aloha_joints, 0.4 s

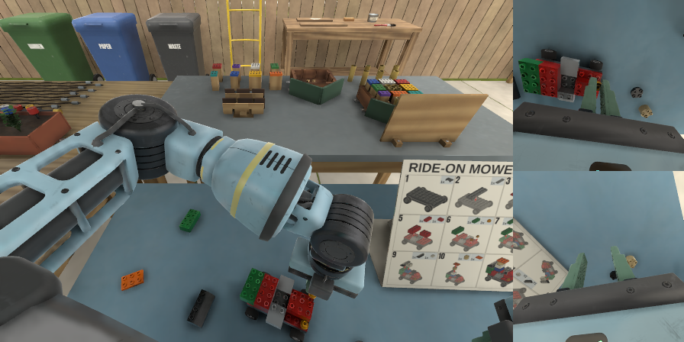R joints 122 68 -105 136 83 -81 -20, 359 -281 862, 0 -1 -100, -100 3 0, 41. L joints 118 9 -103 106 85 -77 94, 392 -24 831, 0 0 -100, -5 -100 0, 8. Torso joints 388. Base. Head 20 43. Camera 199 28 1297, 69 25 -68, 34 -94 0
[2.054, 0.163, -1.805, 1.853, 1.491, -1.345, 1.648, 0.08, 2.135, 1.186, -1.837, 2.371, 1.441, -1.419, -0.351, 0.37, 0.388, 0.000, 0.000, 0.000, 0.346, 0.751]

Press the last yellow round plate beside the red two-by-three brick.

[2.017, 0.157, -1.831, 1.833, 1.451, -1.323, 1.646, 0.00, 2.135, 1.186, -1.837, 2.371, 1.441, -1.419, -0.351, 0.37, 0.388, 0.000, 0.000, 0.000, 0.346, 0.751]
